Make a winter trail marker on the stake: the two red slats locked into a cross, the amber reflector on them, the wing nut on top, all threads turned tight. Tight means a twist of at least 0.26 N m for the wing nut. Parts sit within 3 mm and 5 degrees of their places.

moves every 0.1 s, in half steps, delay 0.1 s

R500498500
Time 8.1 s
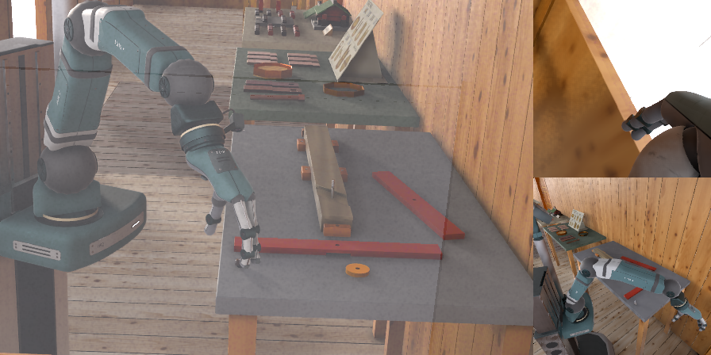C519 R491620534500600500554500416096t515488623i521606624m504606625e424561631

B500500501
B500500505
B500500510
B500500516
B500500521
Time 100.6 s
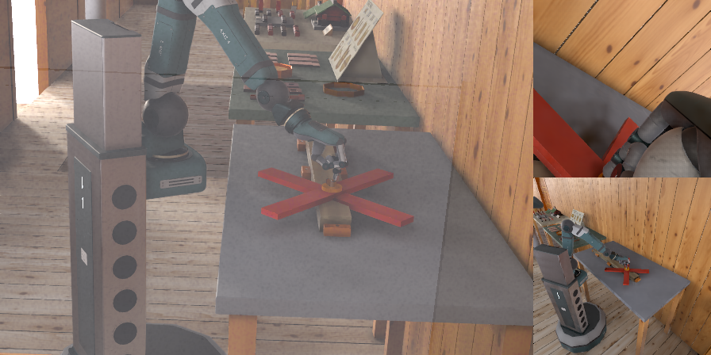C519 R545652705526595482578468446000t521543580i518543623m506544574e451553766

R500498500i499506502
R500498504i499508503
R502498500i499508503
hold
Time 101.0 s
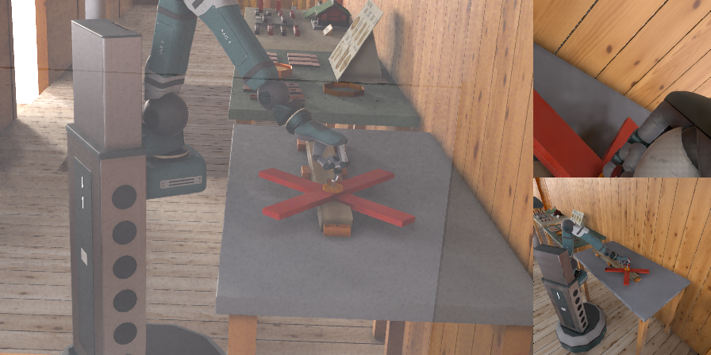C519 R545652705527595482578468446000t521543581i518542623m506544574e452553766

Ri498508503
Ri498511503
Ri498512504
R502498500
R498498502
R496498502i497514504
R498498500i498513504
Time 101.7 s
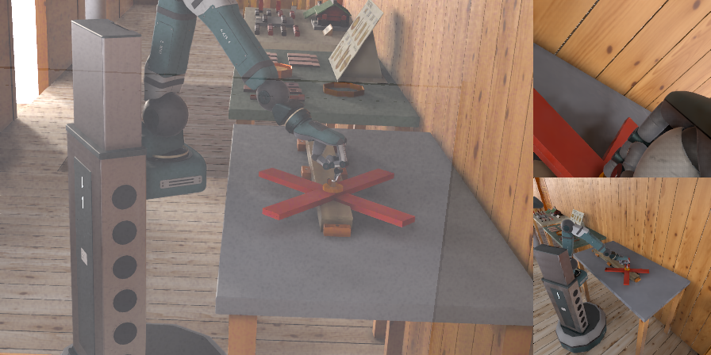C519 R545651706527595482578468446000t521544580i518545624m506544574e451553766

R502498496i498512503
R508498492i498510503
R510500488i498513503
R512500486i498513504
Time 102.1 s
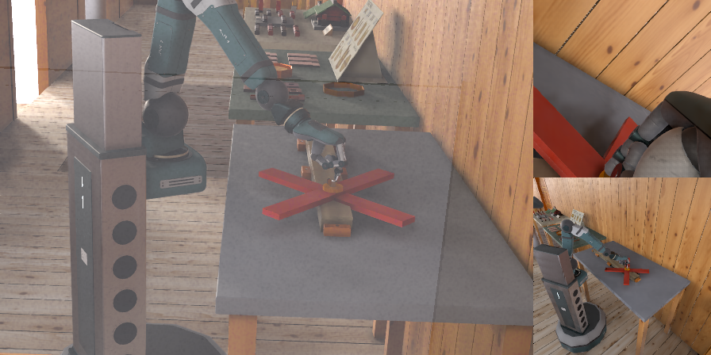C519 R545651706526595482578468446000t521544580i517546624m506544574e451553766

R512500486
R512500484500502498500
R512500484i496521506
R512500482i496524507
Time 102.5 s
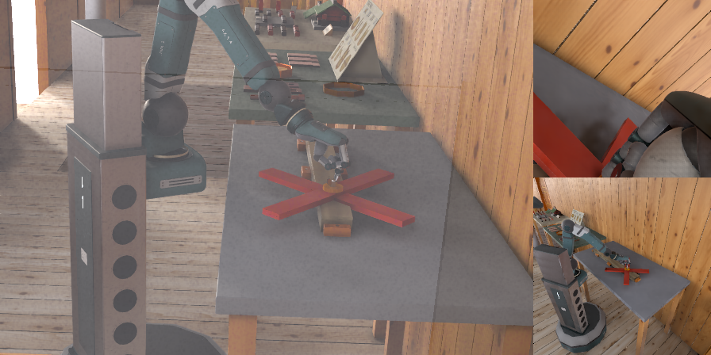C519 R546651705527595482577468446000t521544580i519539621m506544574e453553765

Ri495526508
Ri495530509
Ri494532510
R506500486i494534510
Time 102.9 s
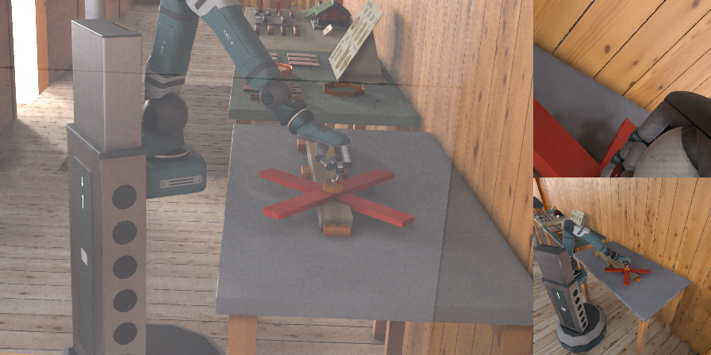C519 R547651704527595481577467445000t521544580i520535618m506544574e453553764

Ri494535510
R504500488i494534509
R496500496500500500500
R492502500i495530508
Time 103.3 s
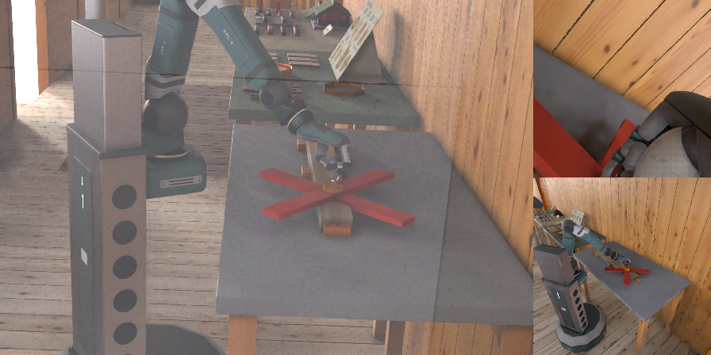C519 R546651704527595481577467445000t521544580i519540620m506544574e453553765

R488502502i495530507
R486502502
R484500500i496517504
R482496496500502500500i497512503
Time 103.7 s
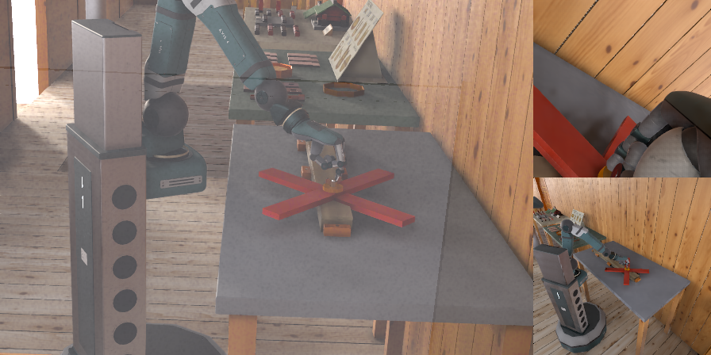C519 R543652706527594481577467446000t521544580i517554625m506544574e450553766

R484488492i497508502
R492470492502504502500i498505501
R500446490504502506500i499502500
R508432484508502512500i499500499
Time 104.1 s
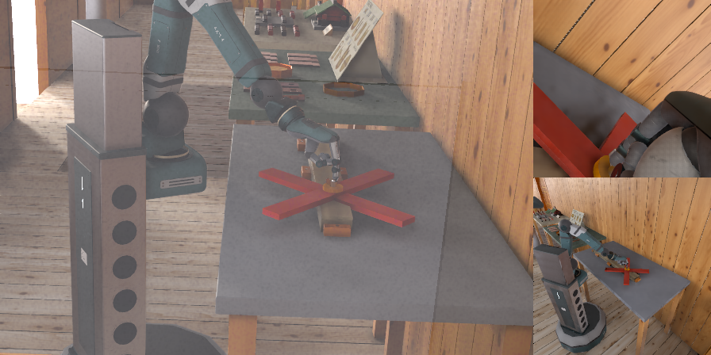C519 R541649706526595481577468444000t521544580i515560627m506544574e447552769

R518434478514502522500i501493499
R522438474518502526500i501491498
R521444472520502526500i501491498
R516456480516502522500i501495499
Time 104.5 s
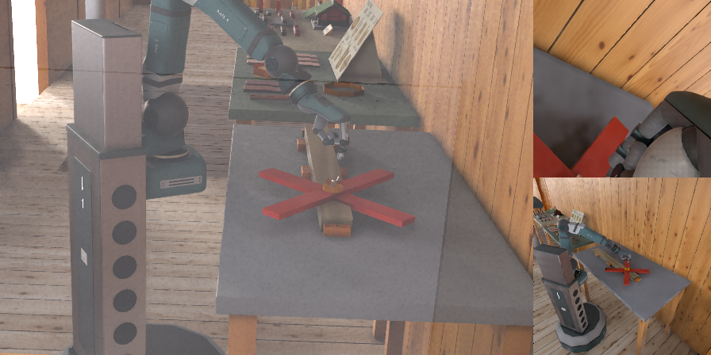C519 R544634701510599493580488441000t521544580i516554626m506544574e448553768

R506478488i501496499
R500492496i501496499
hold
hold
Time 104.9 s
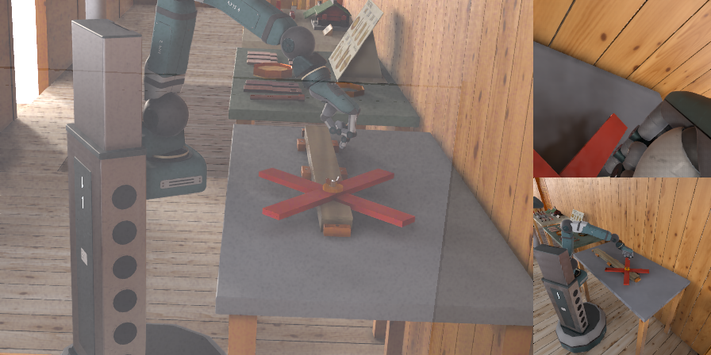C519 R545630699503600498580497440000t521544580i517549625m506544574e450553766

Rt500501501i499502500
Rt499499516i499515504m500501509
Rt497484536i500534504m499507529
Rt495455541i501545501m498534546
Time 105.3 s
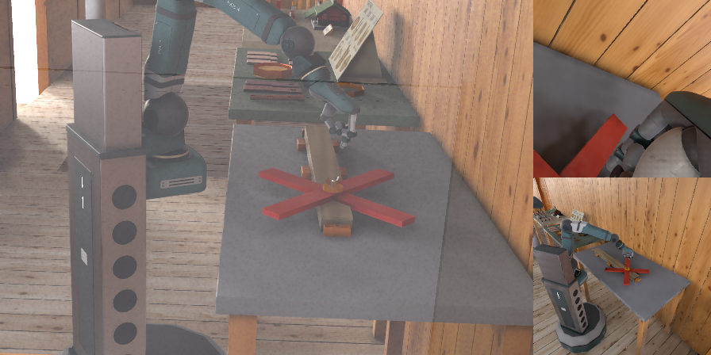C519 R545630700503600498580496440000t521544590i516558627m506544580e450553766

Rt496450527i504540497m498554539
Rt497460507i504529495m499549520
Rt499480498m500531504
Rm500515500
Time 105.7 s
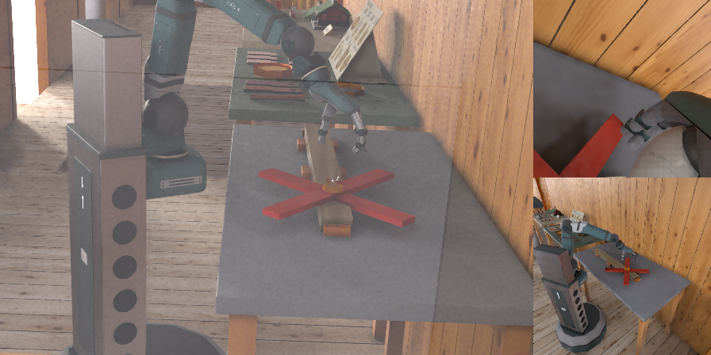C519 R545630700503600498580496440091t516493624i520603625m504596626e450553766

hold
hold
hold
hold
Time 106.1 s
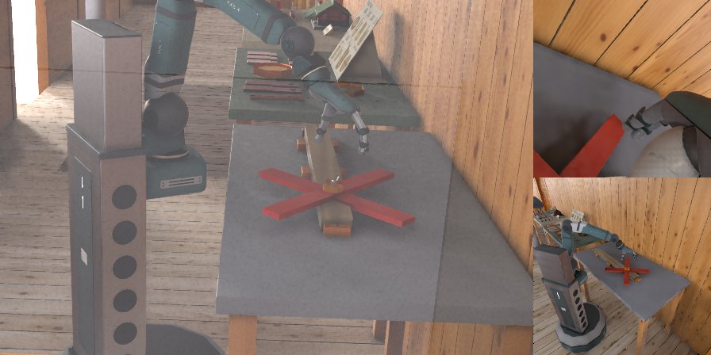C519 R545630700503600498580496440096t515488623i521606624m504606625e450553766

hold
hold
hold
hold
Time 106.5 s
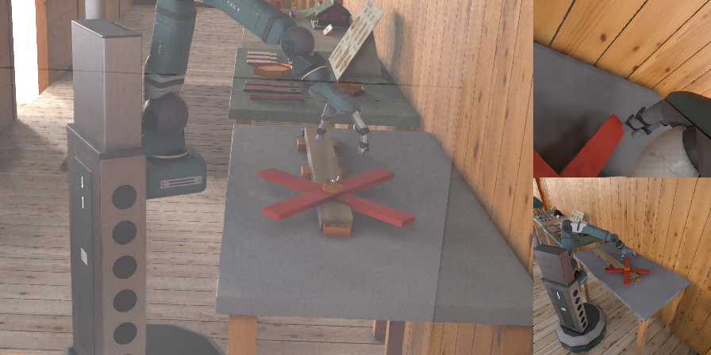C519 R545630700503600498580496440096t515488623i521606624m504606625e450553766

hold
hold
hold
hold
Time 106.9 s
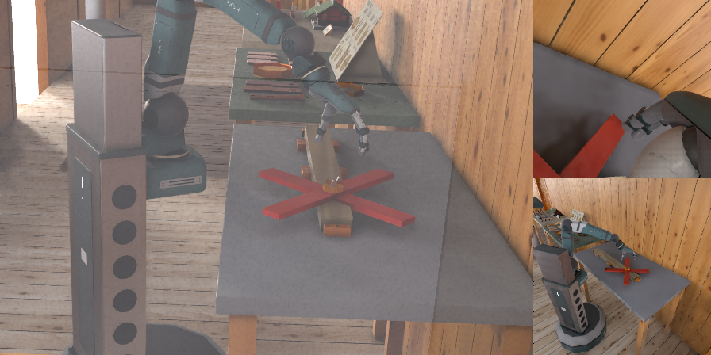C519 R545630700503600498580496440096t515488623i521606624m504606625e450553766

done
